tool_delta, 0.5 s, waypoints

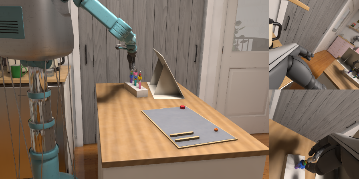R -18 309 1668, 0 100 -2, 19 1 98, 19, tips 15 30 125, 24 64 125, 6 64 126. L -676 164 1769, 85 37 -38, -36 -12 -93, 96, tips 15 12 123, 21 -106 124, 4 -106 125. Base. Camera 463, 0 27 96, 100 -2 0

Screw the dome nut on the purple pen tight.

R494503498499500421501t500500500i500499501m500500500 L500500500t500500500 B500500500
